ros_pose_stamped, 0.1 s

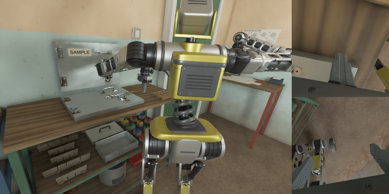R 292 -362 255, 0 0 -100, 0 -100 0, 110. L 404 175 69, 0 0 -100, -78 -63 0, 0. Base. Camera -604 198 415, 93 -4 -36, -2 -100 6
right_pose: {position: {x: 0.2923, y: -0.3618, z: 0.2549}, orientation: {x: 1.000, y: 0.001, z: 0.000, w: 0.001}}
right_gripper: {position: 0.1100}
left_pose: {position: {x: 0.4045, y: 0.1746, z: 0.0690}, orientation: {x: 0.903, y: -0.431, z: -0.001, w: 0.002}}
left_gripper: {position: 0.0000}
base: {forward: 0.0000, left: 0.0000, turn_left: 0.000}

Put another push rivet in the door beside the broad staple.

right_pose: {position: {x: 0.2922, y: -0.3618, z: 0.2545}, orientation: {x: 1.000, y: 0.001, z: 0.000, w: 0.000}}
left_pose: {position: {x: 0.4358, y: 0.1164, z: 0.0700}, orientation: {x: 0.902, y: -0.431, z: 0.002, w: 0.002}}
left_gripper: {position: 0.0180}
base: {forward: -0.0001, left: 0.0000, turn_left: 0.000}
